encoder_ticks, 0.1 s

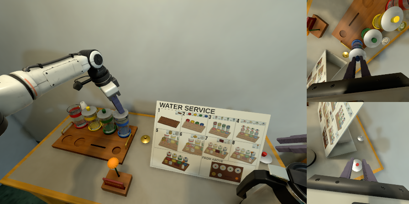R joints 140 128 -121 91 93 -81 -70, 326 -596 132, 54 27 -80, 59 -79 13, 33. L joints 93 3 -97 39 104 -77 148, 639 19 187, 9 -22 -97, 92 39 -1, 16. Torso joints 387. Base. Head -14 38. Camera 154 -21 589, 77 -19 -61, -24 -97 0
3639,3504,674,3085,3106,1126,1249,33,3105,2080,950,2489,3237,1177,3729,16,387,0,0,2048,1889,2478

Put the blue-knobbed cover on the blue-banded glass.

3671,3503,605,2987,3117,1159,1243,33,3106,2080,950,2490,3237,1177,3730,0,387,0,0,2048,1889,2478
